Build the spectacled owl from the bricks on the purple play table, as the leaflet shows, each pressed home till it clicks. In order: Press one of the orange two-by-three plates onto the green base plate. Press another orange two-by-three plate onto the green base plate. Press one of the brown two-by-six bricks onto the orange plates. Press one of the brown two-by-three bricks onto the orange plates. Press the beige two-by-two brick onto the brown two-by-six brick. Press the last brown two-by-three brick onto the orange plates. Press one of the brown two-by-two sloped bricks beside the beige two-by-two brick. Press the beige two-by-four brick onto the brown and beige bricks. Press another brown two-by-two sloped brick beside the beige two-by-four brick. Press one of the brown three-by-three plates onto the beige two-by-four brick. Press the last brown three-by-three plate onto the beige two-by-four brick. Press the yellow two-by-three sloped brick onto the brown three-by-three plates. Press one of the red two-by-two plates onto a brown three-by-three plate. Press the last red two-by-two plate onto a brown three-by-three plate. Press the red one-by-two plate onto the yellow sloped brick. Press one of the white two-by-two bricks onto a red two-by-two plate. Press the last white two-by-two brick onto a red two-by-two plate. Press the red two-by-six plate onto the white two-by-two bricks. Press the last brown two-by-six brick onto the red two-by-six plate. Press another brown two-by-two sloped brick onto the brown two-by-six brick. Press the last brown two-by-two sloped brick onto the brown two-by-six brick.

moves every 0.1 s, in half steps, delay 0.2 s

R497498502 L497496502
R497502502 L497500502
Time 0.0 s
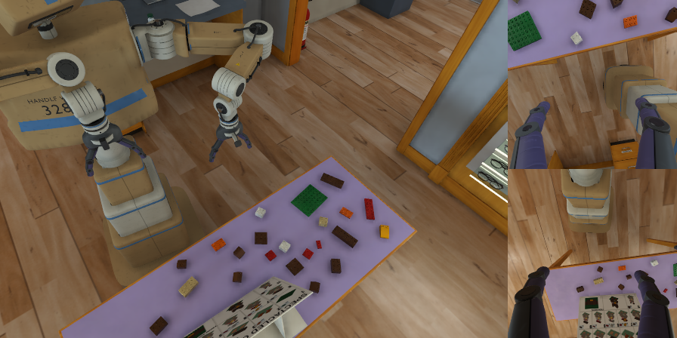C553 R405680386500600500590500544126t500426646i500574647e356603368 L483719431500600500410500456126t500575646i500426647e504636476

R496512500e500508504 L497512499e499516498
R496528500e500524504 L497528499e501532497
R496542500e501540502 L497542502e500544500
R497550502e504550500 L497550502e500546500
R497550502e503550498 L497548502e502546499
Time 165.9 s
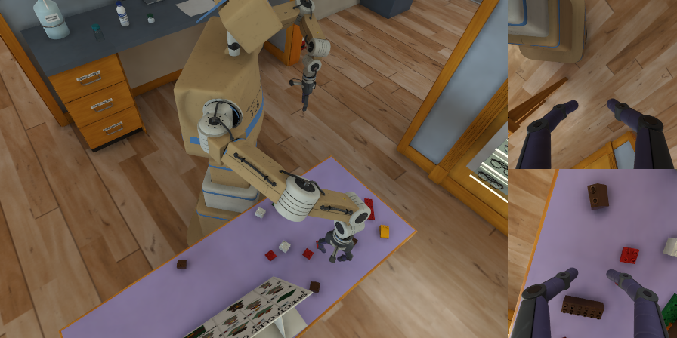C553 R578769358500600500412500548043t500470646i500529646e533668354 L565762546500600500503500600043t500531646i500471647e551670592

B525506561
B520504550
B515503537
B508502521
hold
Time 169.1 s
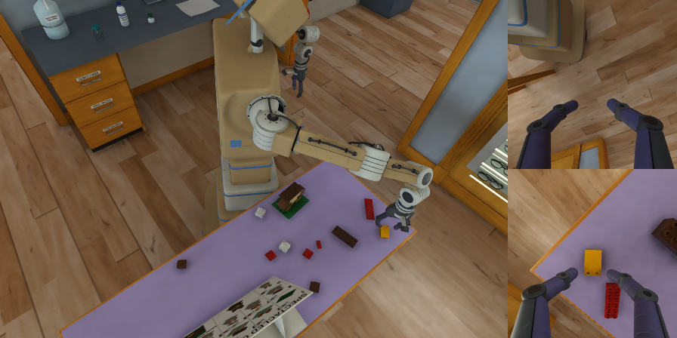C553 R632771385500600500401500514043t500470646i500529646e582674385 L558762568500600500476500597043t500531646i500471647e532670608

R496500500
R496508500
R497524502
R497536502t500504500i500497500
R497532502t500507499i500489498e499544532
R496518500t500504500i500496500
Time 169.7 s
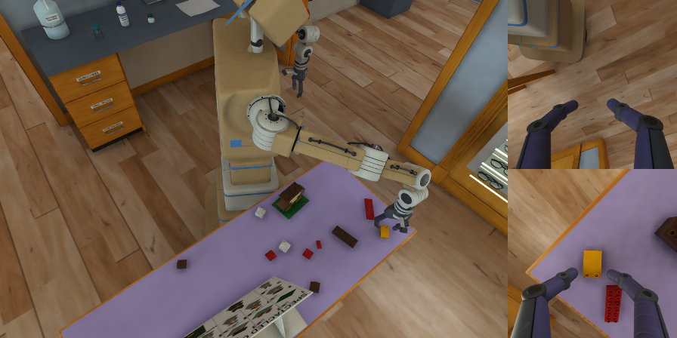C553 R632775385500600500401500514043t500470646i500529646e582676387 L558762568500600500476500597043t500531646i500471647e532670608

Rt500504500i500496500
Rt500504501i500497501
hold
R494496499500502500500t500501500i500499500
Rt500511496i500483494
Rt500523490i500467484
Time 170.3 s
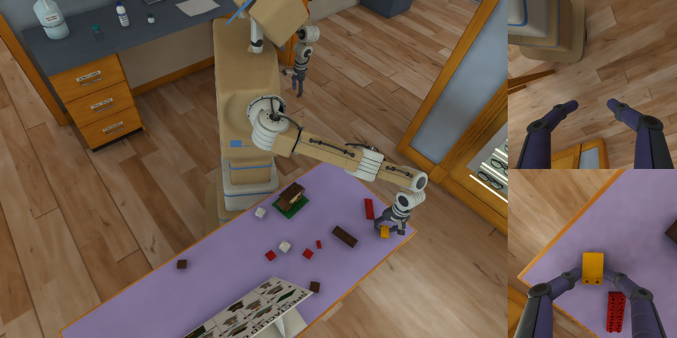C553 R632779385500600500401500514029t500477647i500523647e582682390 L558762568500600500476500597043t500531646i500471647e532671608

Rt500530485i500458476
hold
Rt500530485i500459476
hold
Ri500458476
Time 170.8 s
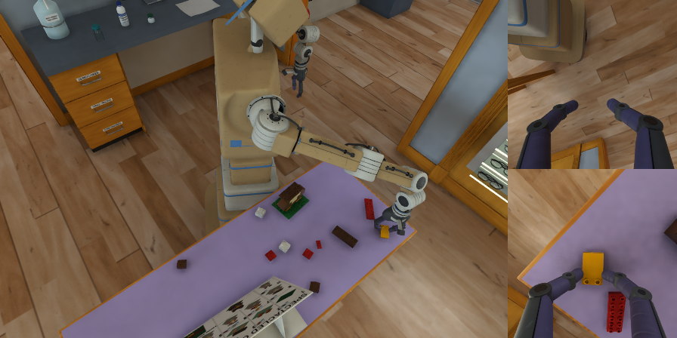C553 R632779385500600500401500515025t500479645i500521646e582682391 L558762568500600500476500597043t500531646i500471647e532671608

hold
R496496500
R496494500
R496488500
R494472502500502500500
R488458508500506500500
R473456529500518500500
R458466553500532500500
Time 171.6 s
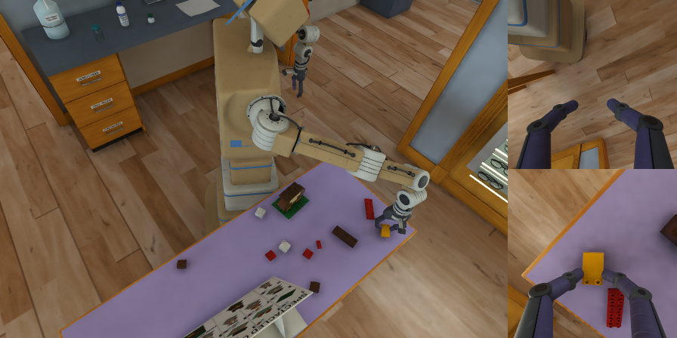C553 R632775386500600500401500516025t500480645i500521646e582680389 L558762568500600500476500597043t500531646i500471647e532671608

R443478579500548500500
R436490593501556502500
R431496601501560502500
R431498601501562502500
R432500598503562501500
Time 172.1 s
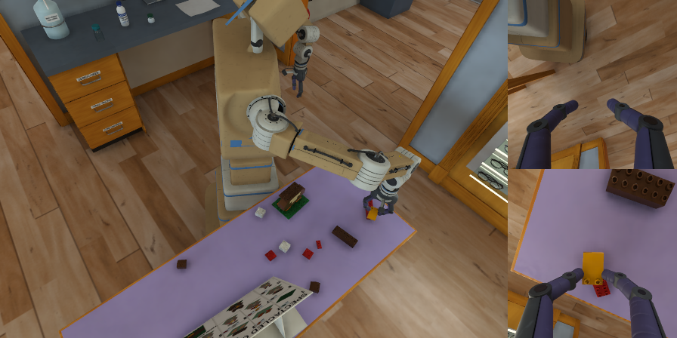C553 R620770403501600499414501551025t500480645i500521646e580673378 L558762568500600500476500597043t500531646i500471647e532671608

R434500597503560501500e509518532
R442500584501554502500e511510540
R451498569501544502500e513504544
R467498545501528502500e508498528
R483498518501514502500
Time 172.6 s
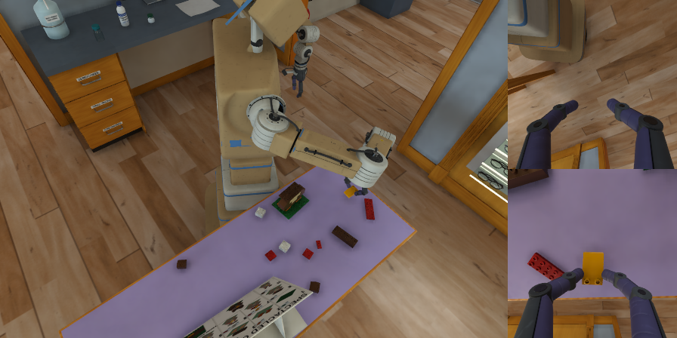C553 R604770427501600500450501586025t500480645i500521646e581677384 L558762568500600500476500597043t500531646i500471647e532670608

hold
R497498499
hold
hold
hold
hold
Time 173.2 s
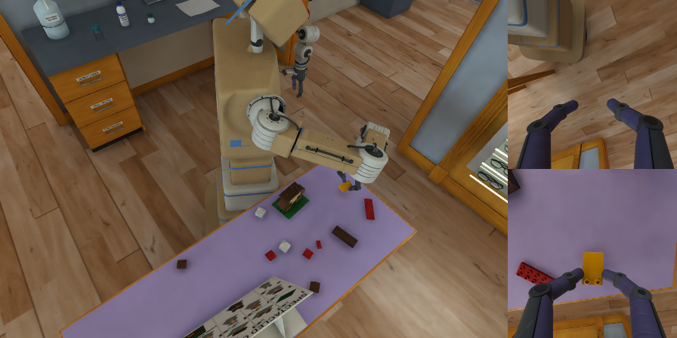C553 R602770431500600500458500591025t500480645i500521646e582677387 L558762568500600500476500597043t500531646i500471647e532670608

R500498496
hold
hold
hold
B497498498
B489493490
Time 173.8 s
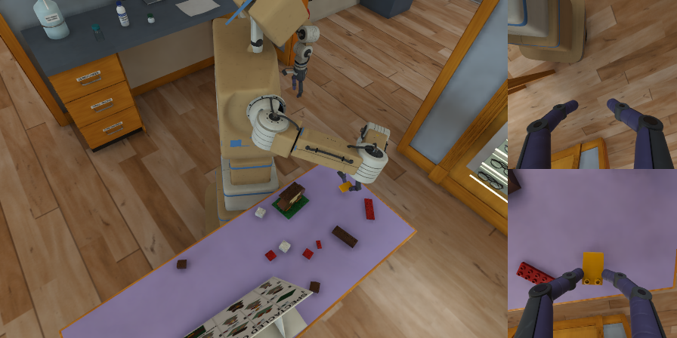C553 R602770431500600500458500591025t500480645i500521646e582677387 L558762568500600500476500597043t500531646i500471647e532670608

B477485479
B465477468
B456472460
B449468454
B446466451
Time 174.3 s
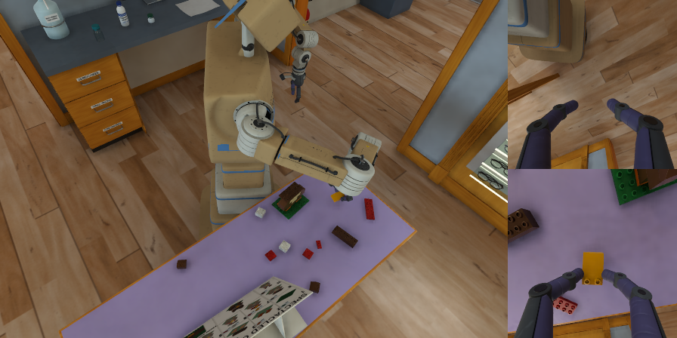C553 R589770416500600500464500593025t500480645i500521646e569677375 L554762556500600500483500599043t500531646i500471647e532670600

B449468454
B454471458
B462476466
B472482475
B485490487
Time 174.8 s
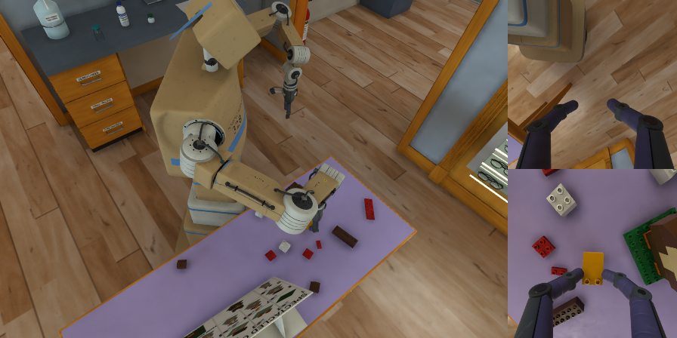C553 R554770384500600500480500598025t500480645i500521646e529677348 L542762528500600500499500600043t500531646i500471647e527670575

hold
hold
hold
hold
hold
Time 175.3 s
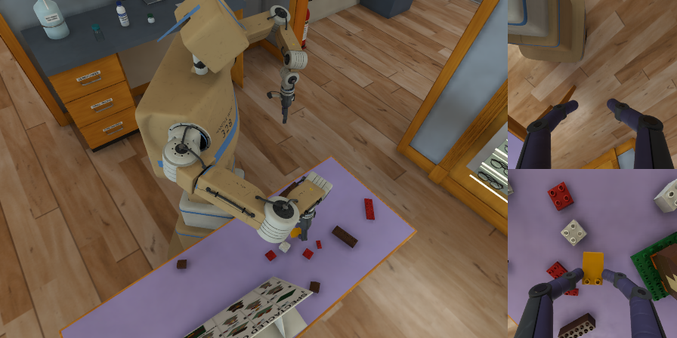C553 R546770379500600500483500599025t500480645i500521646e516677342 L540763522500600500502500600043t500531646i500471647e525671568

hold
hold
R498494504500502500500
R498488511500510500500
R496472535500528500500e519476526
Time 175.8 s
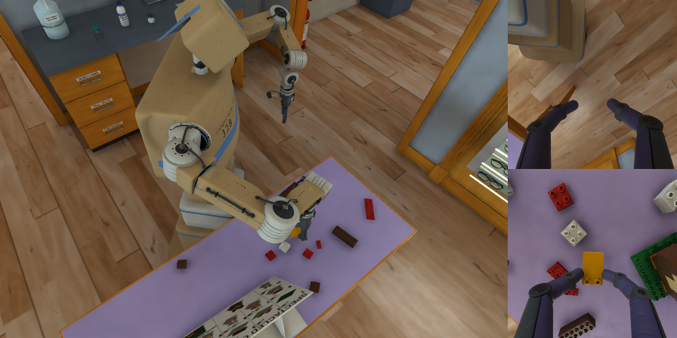C553 R546770379500600500483500599025t500480645i500521646e516677341 L539762522500600500502500600043t500531646i500471647e525670568

R495454563500548500500e531454545
R491440591500568500500e537438566
R489436609500582500500e539436587
R485448618500588500500e533446600
R483468615500584500500e525468603
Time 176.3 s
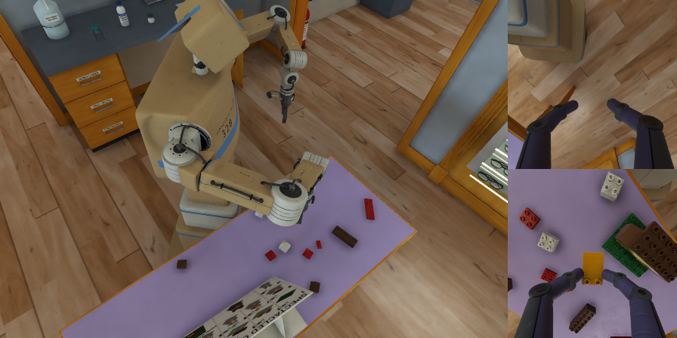C553 R545760394500600500522500598025t500480645i500521646e521669349 L539762522500600500502500600043t500531646i500471647e525671568

R485492588503566501500e516496577
R488508560503544501500
R493508530503524501500
R496506509
hold
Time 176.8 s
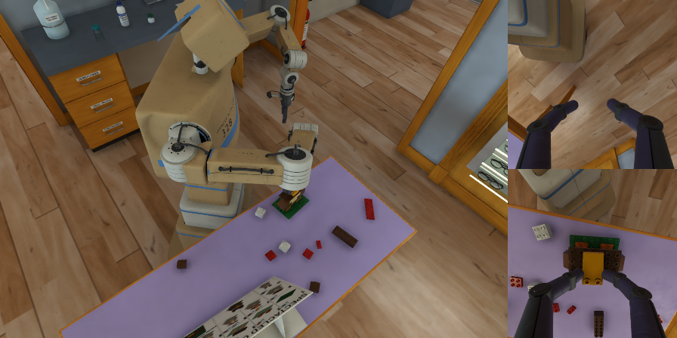C553 R542756417500600500572500570025t500480645i500521646e527663371 L539762522500600500502500600043t500531646i500471647e525670568

hold
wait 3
R496496498
hold
R496498498
R496498498
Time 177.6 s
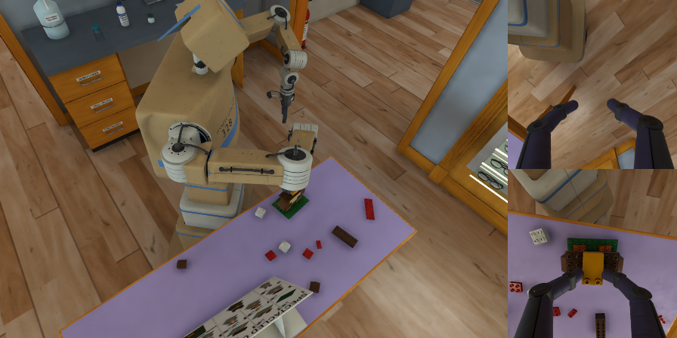C553 R542757417500600500573500569025t500480645i500521646e527664372 L539763522500600500502500600043t500531646i500471647e525670568

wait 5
R500498496
R501500494499498498500
R501502494
R501504497
R499504498
R499506498
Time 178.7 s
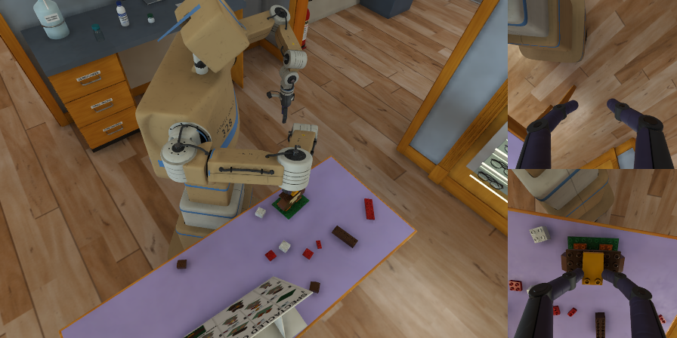C553 R542757417500600500572500569025t500480645i500521646e527664371 L539762522500600500502500600043t500531646i500471647e525670568

R499506498
R497508499
R496512498
R496520498
R497524499t500528486
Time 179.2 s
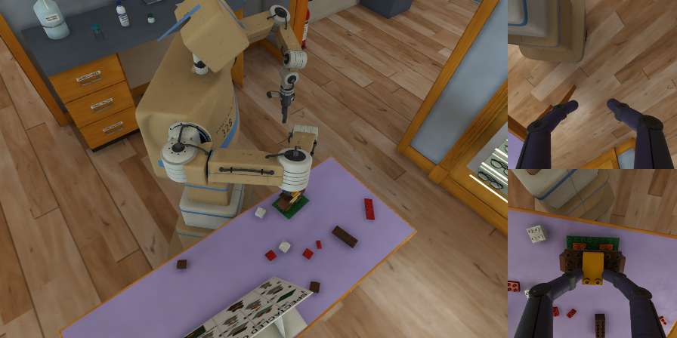C553 R543759417501600500572500569024t500480645i500521646e527665372 L539762522500600500502500600043t500531646i500471647e525670568

R497526499
R496526498t500530486i500460478
hold
hold
hold
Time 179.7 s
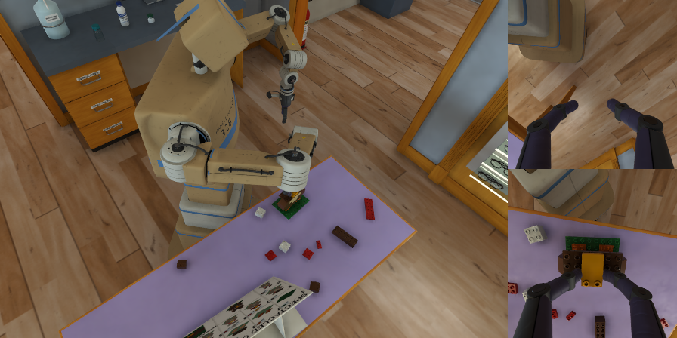C553 R543760417500600500572500569024t500479644i500520645e527667372 L539763522500600500502500600043t500531646i500471647e525670568

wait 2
R496502498
R496488498
R496480498
R496478498
R494484499
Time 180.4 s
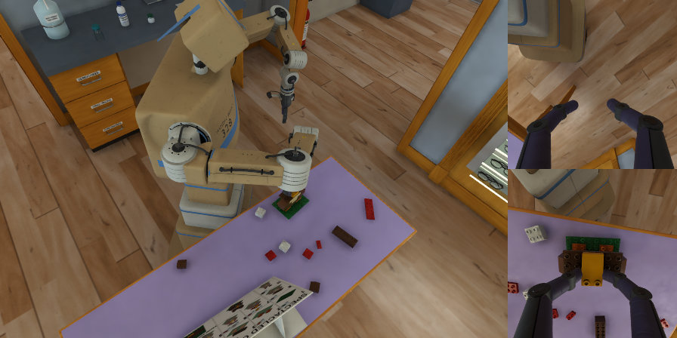C553 R543760417500600499572500569024t500479645i500520645e527666372 L540763522500600500502500600043t500531646i500471647e525671568

R497488499
R497492499
hold
hold
hold
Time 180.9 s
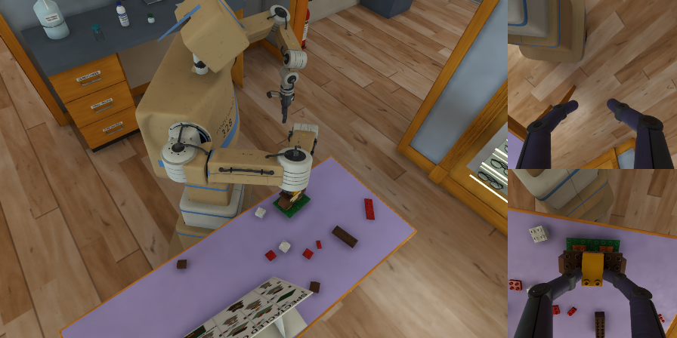C553 R542757417501600500572500569024t500479645i500520645e527664371 L539762522500600500502500600043t500531646i500471647e525670568

hold
R499496498
hold
hold
hold
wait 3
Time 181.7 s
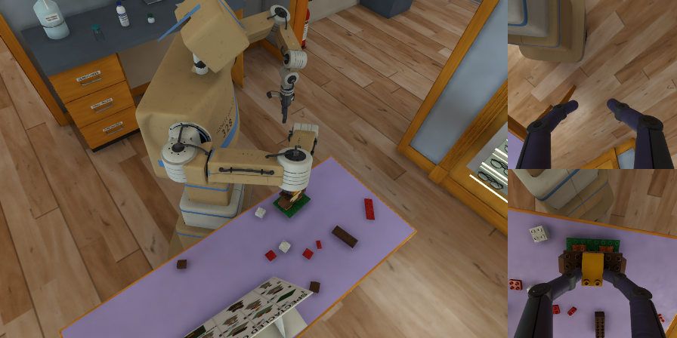C553 R543757417501600500572500569024t500479645i500520645e527664371 L539762522500600500502500600043t500531646i500471647e525670568

hold
R496502498
R496506498
R496510498
R497510499
R497510499
R497508499
hold
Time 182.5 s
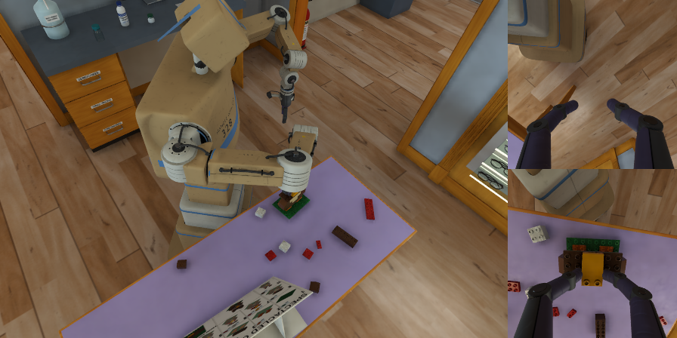C553 R542759417501600500572500569024t500479645i500520645e527666371 L539762522500600500502500600043t500531646i500471647e525670568

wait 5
R499500498t500516494i500477491
Rt500499500i500499500
Rt500498500i500502500
Rt500496500i500504500
Rt500494500i500507500
Rt500493501i500508501
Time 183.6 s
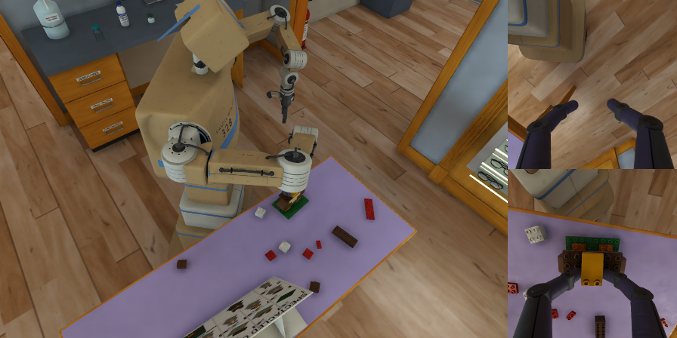C553 R543760417500600500572500569029t500477645i500522645e527667372 L539763522500600500502500600043t500531646i500471647e525670568

Rt500492501i500506501
Rt500497501i500505502
Ri500506502
Rt500501500
Ri500507502
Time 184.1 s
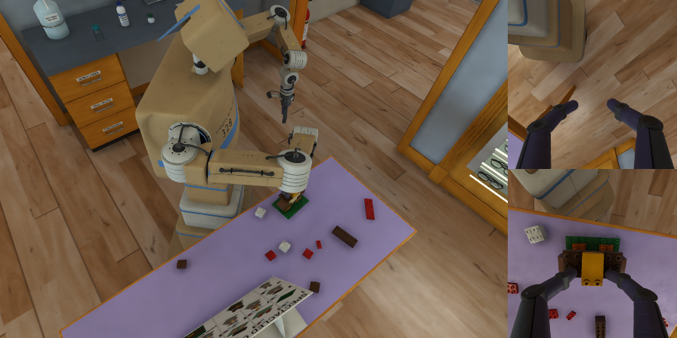C553 R543760417501600500572500569042t500469646i500527646e527667372 L539762522500600500502500600043t500531646i500471647e525670568

Ri500501500
R496482498i500498499e501486502
R496456498e500458500
R483450492e499448491
R461470480e497468476
